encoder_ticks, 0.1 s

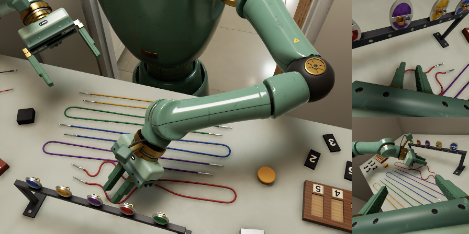R joints 69 43 -46 139 -137 71 10, 463 -26 190, 41 80 -45, 85 -51 -13, 110. L joints 95 49 -92 107 -142 52 28, 640 151 45, 62 -37 -70, -51 -86 0, 24. Torso joints 194. Camera 843 385 699, -54 -23 -81, -39 92 0
2831,2535,1522,3624,487,2850,2157,110,3134,2602,1002,3264,436,2637,2372,24,194

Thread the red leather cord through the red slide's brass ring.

2831,2535,1522,3624,487,2850,2156,110,3126,2601,1002,3259,426,2634,2379,20,194
